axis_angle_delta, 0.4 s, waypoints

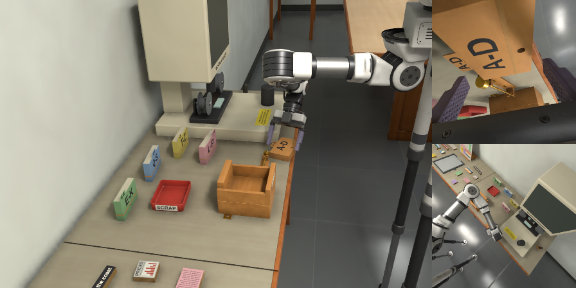R 585 -66 43, 15 60 -79, -97 24 -1, 98. Base. Camera 439 1265 821, 25 -83 -50, -97 -26 -6

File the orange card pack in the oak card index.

position: 0.3 1.6 -2.1; rotation: -0.74 0.40 -0.54 0.1; gripper: 5.8
